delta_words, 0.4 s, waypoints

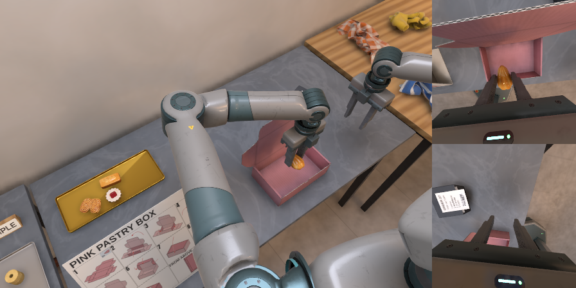R 471 875 685, 0 100 0, 58 0 -82, 56. L 235 879 531, -1 100 -1, 82 1 58, 41. Base. Camera 1057, -2 83 56, 100 2 0

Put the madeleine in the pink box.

R right 0 tipaway 0 L right 73 down 64 away 43 tipaway 1 close 1 B500500500
